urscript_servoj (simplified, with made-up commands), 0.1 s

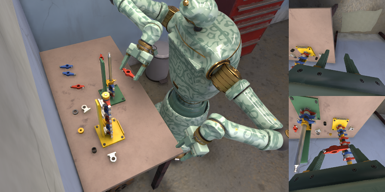R joints 130 21 -90 127 100 -96 118, 473 12 299, 62 25 -74, -37 93 1, 81. L joints 142 108 -116 138 110 -97 50, 403 403 178, 41 -8 -91, 21 98 1, 48. Torso joints 193. Base. Camera 759 621 1018, -32 -51 -80, -90 44 8
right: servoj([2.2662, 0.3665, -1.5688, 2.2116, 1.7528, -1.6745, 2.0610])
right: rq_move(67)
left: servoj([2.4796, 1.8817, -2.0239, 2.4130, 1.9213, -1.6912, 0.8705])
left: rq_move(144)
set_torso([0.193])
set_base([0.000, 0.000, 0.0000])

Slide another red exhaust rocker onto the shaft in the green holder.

right: servoj([2.3987, 0.3696, -1.5860, 2.1456, 1.9096, -1.7393, 2.1560])
right: rq_move(90)
set_base([0.000, 0.000, 0.0001])
